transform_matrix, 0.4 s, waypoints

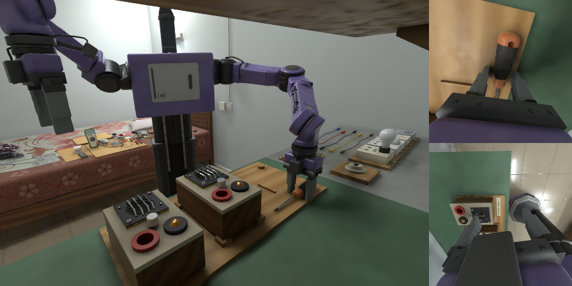R 542 -307 1097, 0 0 -100, -87 -50 0, 94. L 571 277 824, 0 0 -100, 94 34 0, 48. Camera 1036 -143 1184, -90 30 -32, 32 95 -4
right matrix: 0.500 -0.866 0.001 0.542 -0.866 -0.500 0.004 -0.307 -0.003 -0.002 -1.000 1.097; gripper: 0.094
left matrix: -0.340 0.940 0.000 0.571 0.940 0.340 0.000 0.277 0.000 0.000 -1.000 0.824; gripper: 0.048

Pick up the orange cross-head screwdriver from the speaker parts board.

right matrix: 0.512 -0.859 -0.007 0.542 -0.859 -0.512 0.004 -0.306 -0.008 0.004 -1.000 1.097
left matrix: -0.334 0.942 0.002 0.572 0.942 0.334 0.000 0.276 -0.001 0.002 -1.000 0.824; gripper: 0.008
